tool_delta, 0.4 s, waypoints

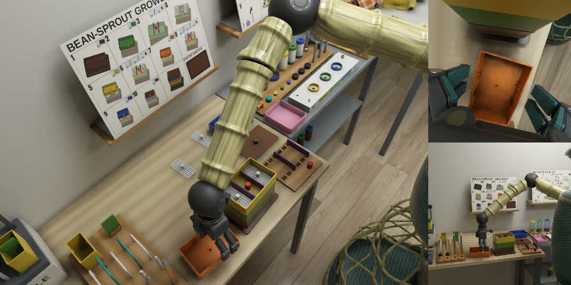R -74 909 392, 0 100 0, 64 0 -77, 112. Base. Camera 1767, -6 77 63, 100 8 0

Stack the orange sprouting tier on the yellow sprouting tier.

R499499530500500500501 B500500500
